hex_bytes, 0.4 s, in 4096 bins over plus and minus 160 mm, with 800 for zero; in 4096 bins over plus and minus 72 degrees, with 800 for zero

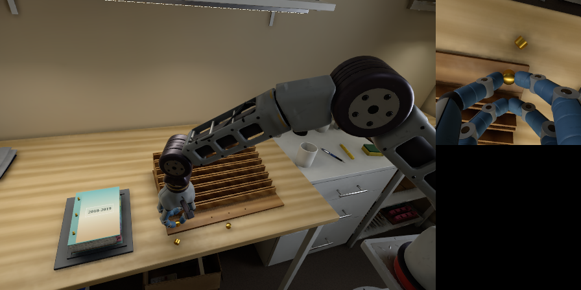R -65 606 464, -5 99 10, -85 1 -52, 10, tips 18 -12 146, 18 14 146, -18 5 145, -18 -5 145. Base. Camera 1458, 6 58 81, 100 -10 0

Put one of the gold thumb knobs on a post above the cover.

7C58BD74578E8043F6FFF800800800800800800800800800800800800800800800
